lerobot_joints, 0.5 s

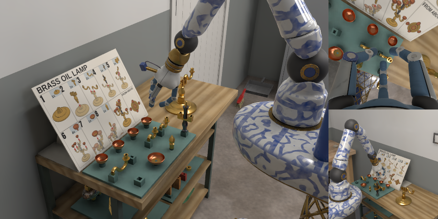R joints -21 24 -5 127 19 5 82, 501 128 157, 39 11 -91, 13 -99 -6, 31, tips 0 -23 147, 21 12 147, -20 12 147. Torso joints 541. Base. Camera -131 945 712, 51 -70 -49, -80 -59 1
{"j1.pos": -21.4, "j2.pos": 24.3, "j3.pos": -5.4, "j4.pos": 127.3, "j5.pos": 18.5, "j6.pos": 4.7, "j7.pos": 81.9, "grip.pos": 22, "thumb_x.pos": 0.0, "thumb_y.pos": -23.0, "thumb_z.pos": 146.6, "index_x.pos": 20.6, "index_y.pos": 12.0, "index_z.pos": 146.9, "middle_x.pos": -20.4, "middle_y.pos": 12.0, "middle_z.pos": 146.8, "t1.pos": 541.2, "forward.pos": 0.0, "left.pos": 0.0, "turn_left.pos": 0.0}

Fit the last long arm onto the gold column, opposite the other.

{"j1.pos": -42.2, "j2.pos": 33.7, "j3.pos": -13.2, "j4.pos": 112.6, "j5.pos": 18.4, "j6.pos": 20.8, "j7.pos": 98.9, "grip.pos": 22, "thumb_x.pos": 0.0, "thumb_y.pos": -23.1, "thumb_z.pos": 146.6, "index_x.pos": 20.9, "index_y.pos": 12.3, "index_z.pos": 146.9, "middle_x.pos": -20.7, "middle_y.pos": 12.0, "middle_z.pos": 146.8, "t1.pos": 541.3, "forward.pos": 0.1, "left.pos": 0.0, "turn_left.pos": 0.0}
